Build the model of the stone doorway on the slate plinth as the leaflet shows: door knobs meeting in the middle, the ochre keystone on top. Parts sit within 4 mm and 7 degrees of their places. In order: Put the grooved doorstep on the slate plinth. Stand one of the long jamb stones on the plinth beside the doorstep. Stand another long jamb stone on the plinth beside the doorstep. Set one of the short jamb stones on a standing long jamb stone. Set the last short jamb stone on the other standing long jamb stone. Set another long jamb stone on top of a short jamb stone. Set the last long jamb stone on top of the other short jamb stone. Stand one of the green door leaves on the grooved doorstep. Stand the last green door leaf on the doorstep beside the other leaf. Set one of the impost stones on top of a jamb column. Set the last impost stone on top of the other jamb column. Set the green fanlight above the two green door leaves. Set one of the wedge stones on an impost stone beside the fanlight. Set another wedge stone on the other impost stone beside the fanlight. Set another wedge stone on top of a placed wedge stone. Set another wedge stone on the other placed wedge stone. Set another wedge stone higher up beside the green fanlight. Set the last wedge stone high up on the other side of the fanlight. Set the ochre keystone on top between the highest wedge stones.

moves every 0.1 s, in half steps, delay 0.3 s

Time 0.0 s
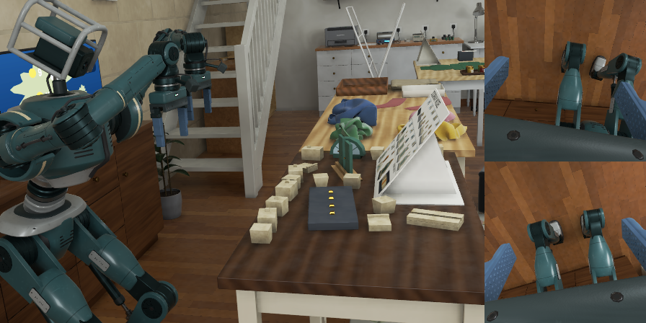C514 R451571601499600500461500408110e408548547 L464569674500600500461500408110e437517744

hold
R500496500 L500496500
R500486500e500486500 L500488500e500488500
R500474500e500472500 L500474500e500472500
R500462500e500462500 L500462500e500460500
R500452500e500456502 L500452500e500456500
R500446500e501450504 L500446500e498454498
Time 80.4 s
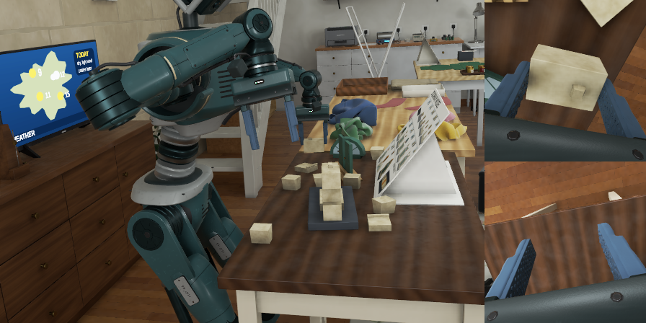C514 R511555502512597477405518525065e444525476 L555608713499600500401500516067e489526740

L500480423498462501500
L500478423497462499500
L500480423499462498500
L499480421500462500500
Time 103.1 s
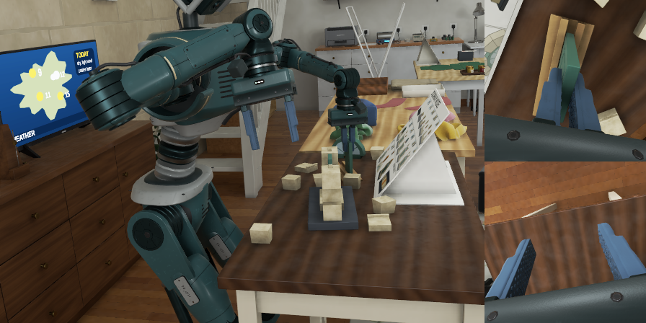C514 R511556502512597477405518525065e444525476 L575602665499600501400499495009e534532726

L479406442501506502500
L477412436501506502500
L477414432500508500500e546468458
L475424424500508500500e549462451
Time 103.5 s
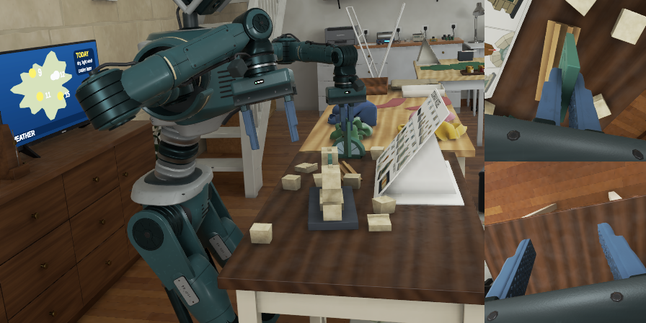C514 R511555502512597477405518525065e444525476 L573584659500600502400500497009e535528725

L471436415498508501500
L467456405499506503500
L466472397500506500500
L465490394500506500500
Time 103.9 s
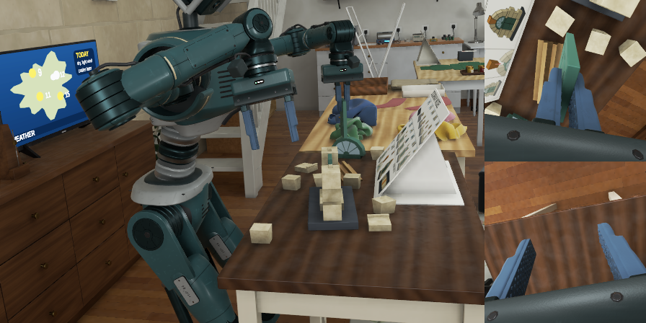C514 R511556502512597477405518525065e444525476 L568567644500600502400500502009e545522716

L465500394498508501500
L462508392498508501500
L464512392498506501500e534488390
L465516394500506500500
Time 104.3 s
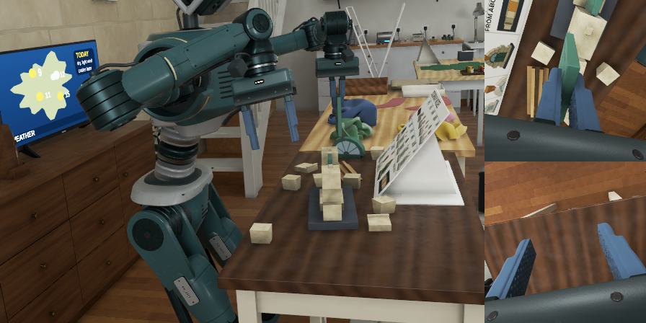C514 R511555502512597477405518525065e444525476 L561562622500600502400500507009e557517698

L468518401500506500500
L474516422498506501500
L482512449
L492506475
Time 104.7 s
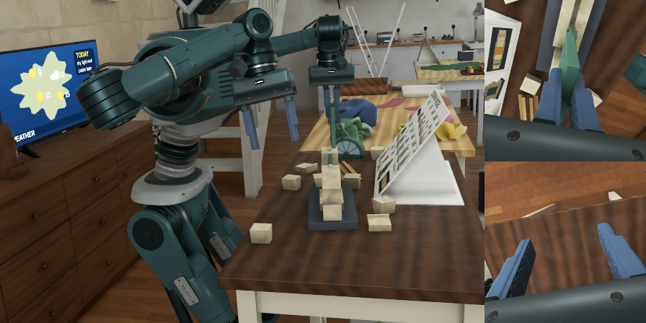C514 R511555502512597477405518525065e444525476 L553564600500600503401500512009e565515676

hold
hold
hold
hold
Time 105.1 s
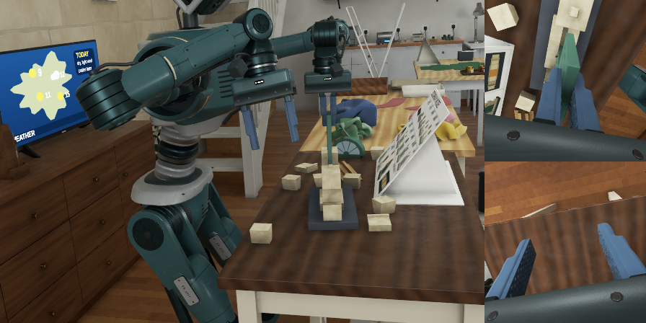C514 R511556502512597477405518525065e444525476 L550567590500600502401500514009e566516663

L500508500
L498516501499500498500
L499520503
L501518502
L502516499
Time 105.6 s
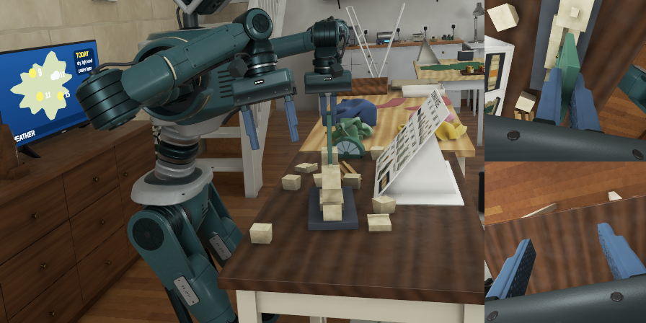C514 R511555502512597477405518525065e444525476 L550567590500600502401500514009e566517663

L499514498
L500512500
L500510500
hold
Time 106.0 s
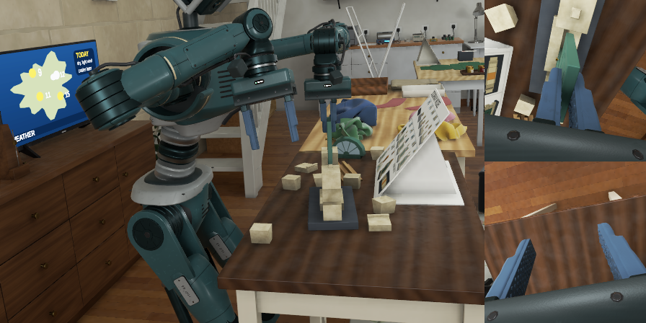C514 R511555502512597477405518525065e444525476 L550571591501600502401501514009e566519663

hold
L500500500
hold
L500502500
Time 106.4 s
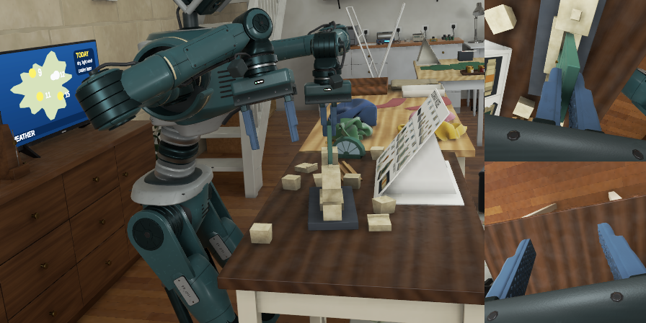C514 R511555502512597477405518525065e444525476 L550573590501600501401501514009e567520663

L500518500
L500536500
L500550500e501522497
L500560500e500522496
L498564501500502500500
L498562501
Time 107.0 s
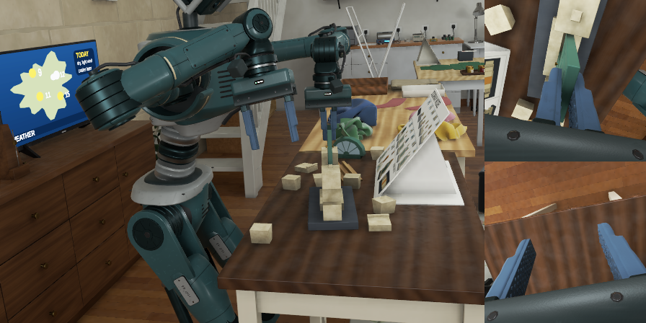C514 R511556502512597477405518525065e444525476 L550577590501600502401501514009e567522663

L500552500
L501542502
L500528500
L500522500
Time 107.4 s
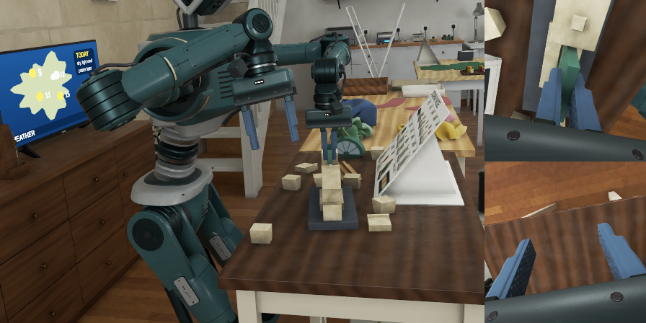C514 R511555502512597477405518525065e444525476 L550590591501600502401500515009e567528663

L500516500
L500512500
L500506500
hold
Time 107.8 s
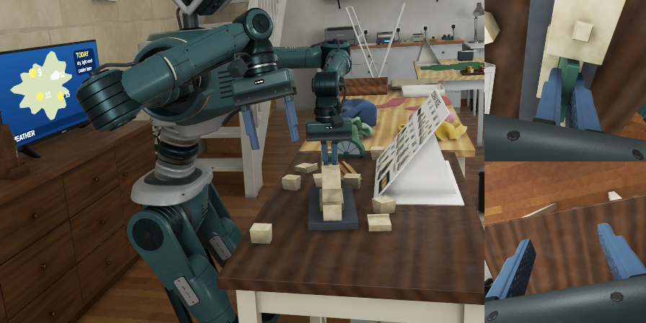C514 R511555502512597477405518525065e444525476 L550597591501600502401501515009e567532662

hold
L500500500500500500531
hold
hold
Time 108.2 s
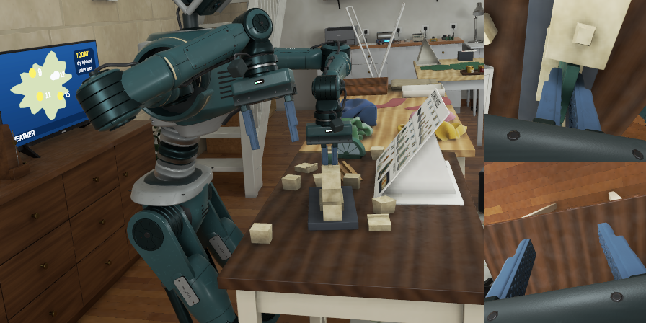C514 R511555502512597477405518525065e444525476 L550598591501600502401501515009e567532662

hold
hold
hold
L500492500
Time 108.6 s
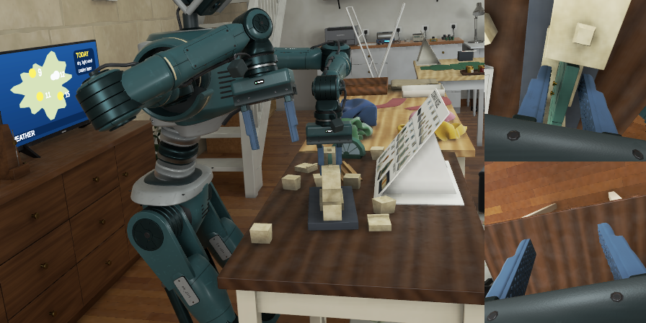C514 R511556502512597477405518525065e444525476 L550599591501600502401501515034e567532662

L500476500
L501450497
L503420497
L519420482500500500530
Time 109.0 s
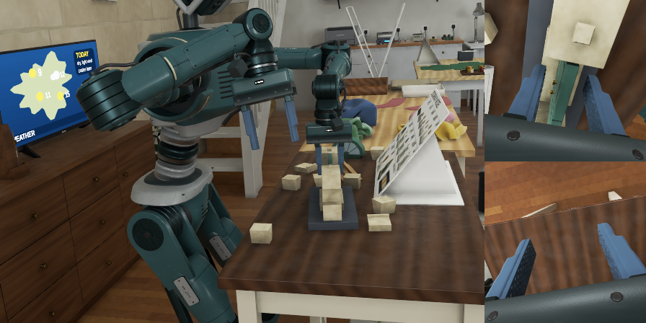C514 R511556502512597477405518525065e444525476 L550597591501600502401501515040e567532662

L543446457
L565474436e497484443
L577492427e495494438
L576510431e492506436
